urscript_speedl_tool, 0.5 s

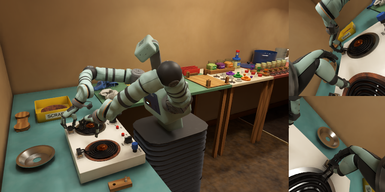R -377 570 980, 0 100 0, -90 0 -44, 13, tips 13 27 104, 21 53 106, 7 54 105. L -250 529 874, -21 97 12, 85 24 -47, 70, tips 13 2 104, 20 -81 105, 6 -81 105. Base. Camera 663, 0 37 93, 100 -1 0

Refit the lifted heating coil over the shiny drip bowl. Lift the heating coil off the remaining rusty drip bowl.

speedl(in_tool([-0.002, 0.001, 0.000, 0.00, 0.00, -0.02]), a=5) # right
rq_move(156) # right
set_thumb([-0.001, -0.033, 0.002]) # right
set_index([0.000, 0.024, 0.001]) # right
set_middle([0.000, 0.026, 0.002]) # right
speedl(in_tool([0.000, 0.000, 0.000, 0.00, 0.00, 0.00]), a=5) # left
rq_move(33) # left
set_thumb([0.000, 0.000, 0.000]) # left
set_index([0.000, 0.000, 0.000]) # left
set_middle([0.000, 0.000, 0.000]) # left
set_base([0.000, 0.000, 0.000])
